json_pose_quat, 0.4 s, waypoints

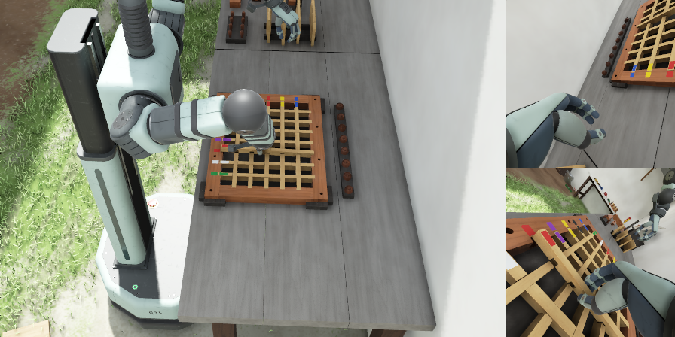R 356 -2 38, 4 7 -100, -1 100 7, 7, tips 13 30 104, 20 50 105, 5 49 105, -9 36 46. L 427 408 152, 0 1 -100, -91 42 0, 18, tips 12 -24 104, 20 -54 105, 5 -54 105, -8 -34 55. Base. Camera 369 -1045 1160, -2 65 -76, 100 4 1
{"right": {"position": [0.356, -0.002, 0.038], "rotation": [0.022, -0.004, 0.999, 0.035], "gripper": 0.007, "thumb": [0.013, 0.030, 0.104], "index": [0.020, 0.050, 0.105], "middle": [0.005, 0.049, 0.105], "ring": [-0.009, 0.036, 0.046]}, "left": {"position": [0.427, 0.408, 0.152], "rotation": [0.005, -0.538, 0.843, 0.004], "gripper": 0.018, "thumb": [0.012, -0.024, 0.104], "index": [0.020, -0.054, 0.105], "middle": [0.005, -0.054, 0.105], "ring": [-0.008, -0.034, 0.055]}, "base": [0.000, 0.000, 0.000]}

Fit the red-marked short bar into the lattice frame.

{"right": {"position": [0.356, -0.006, 0.036], "rotation": [0.027, -0.017, 0.999, 0.035], "gripper": 0.000, "thumb": [0.013, 0.046, 0.098], "index": [0.019, 0.043, 0.102], "middle": [0.005, 0.040, 0.101], "ring": [-0.009, 0.036, 0.047]}, "left": {"position": [0.427, 0.407, 0.152], "rotation": [0.005, -0.538, 0.843, 0.005], "gripper": 0.017, "thumb": [0.012, -0.025, 0.104]}, "base": [0.001, 0.000, 0.000]}
